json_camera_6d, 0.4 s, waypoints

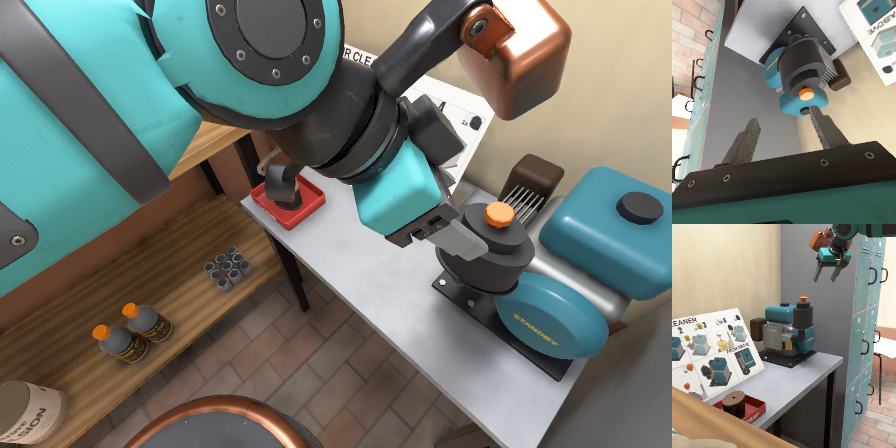R 106 -12 300, 70 36 62, -13 -79 60, 68. Camera 1363, -8 -59 -80
{"arm": {"position": [0.106, -0.012, 0.300], "rotation": [-0.706, 0.500, 0.502, -0.133, -0.789, 0.599], "gripper": 0.068}}

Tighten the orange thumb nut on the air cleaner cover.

{"arm": {"position": [0.059, 0.016, 0.288], "rotation": [-0.543, 0.644, 0.539, -0.309, -0.750, 0.585], "gripper": 0.071}}
